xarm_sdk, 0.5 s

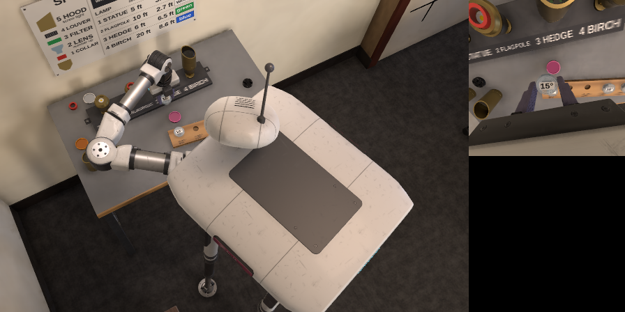R 624 -111 148, -1 0 -100, -26 -96 0, 41. Base. Camera -163 439 1719, 25 -32 -91, -72 -69 5
arm.set_servo_cartesian([624.2, -110.8, 147.9, 179.9, 0.7, -15.3])
arm.set_gripper_position(313)
base.move(0.0, 0.0, 0.0)

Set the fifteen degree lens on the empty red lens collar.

arm.set_servo_cartesian([749.4, -73.2, 168.0, 180.1, 0.3, -15.3])
arm.set_gripper_position(267)
base.move(0.1, 0.0, 0.0)
